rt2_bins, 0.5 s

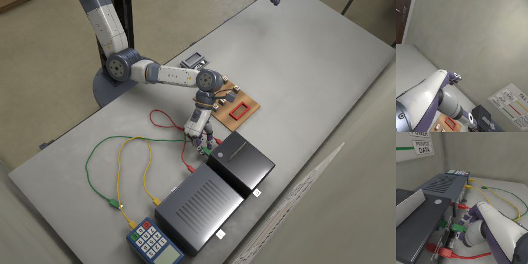R 716 -283 48, 56 -5 -83, -5 -100 3, 6, tips 16 32 124, 16 60 125, 6 45 63, -10 43 56, -22 42 51. L 559 68 377, 65 -69 -30, -72 -70 5, 96, tips 15 12 123, 21 -106 124, 4 -106 125, -13 -107 122, -28 -104 102. Camera 931 -727 978, -26 44 -86, 73 67 13

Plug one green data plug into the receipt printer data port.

0 132 127 128 128 128 128 255 129 129 128 128 128 128 128 128 128 128 128 128 128 128 128 128 128 128 128 128 128 0 128 128 128 128 128 128 128 128 128 128 128 128 128 128 128
